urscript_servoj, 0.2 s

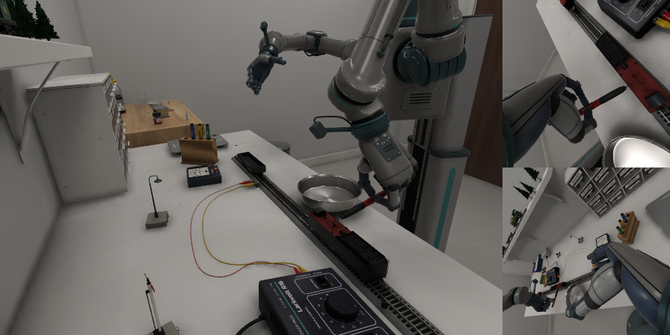R joints 115 66 72 123 123 37 -116, 455 3 282, -31 93 -20, 85 17 -50, 93, tips 15 -10 122, 21 103 119, 4 105 123, -13 105 119, -28 101 98. L joints 163 17 -37 124 133 56 -98, 284 446 77, -9 -42 -90, 46 -82 33, 0, tips 20 -36 104, 22 -56 103, 7 -32 69, -8 -28 65, -17 -31 57. Torso joints 703. Camera 523 945 364, 0 -92 -38, -100 3 -5
servoj([2.0114, 1.1461, 1.2627, 2.1440, 2.1395, 0.6386, -2.0186]) # right
rq_move(0) # right
set_thumb([0.015, -0.010, 0.122]) # right
set_index([0.021, 0.103, 0.119]) # right
set_middle([0.004, 0.105, 0.123]) # right
set_ring([-0.013, 0.105, 0.119]) # right
set_little([-0.028, 0.101, 0.098]) # right
servoj([2.8453, 0.2982, -0.6491, 2.1582, 2.3222, 0.9707, -1.7175]) # left
rq_move(255) # left
set_thumb([0.020, -0.036, 0.104]) # left
set_index([0.022, -0.056, 0.103]) # left
set_middle([0.007, -0.032, 0.069]) # left
set_ring([-0.008, -0.028, 0.065]) # left
set_little([-0.017, -0.031, 0.057]) # left
set_torso([0.703])

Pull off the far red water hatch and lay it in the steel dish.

servoj([2.8456, 0.2979, -0.6466, 2.1551, 2.3223, 0.9761, -1.7196]) # left
rq_move(254) # left
set_thumb([0.019, -0.040, 0.101]) # left
set_index([0.021, -0.049, 0.099]) # left
set_ring([-0.008, -0.028, 0.063]) # left
set_little([-0.016, -0.031, 0.058]) # left
